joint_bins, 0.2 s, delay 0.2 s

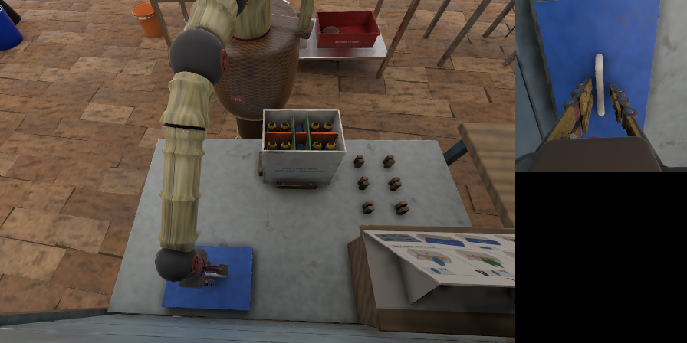R joints -9 84 0 43 0 52 82, 833 124 29, 1 0 -100, -96 -29 -1, 31. Torso joints 354. Base. Camera 838 325 821, -44 -18 -88, -32 95 -4

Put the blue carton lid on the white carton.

128 128 128 128 128 128 128 11 128 128 128 128
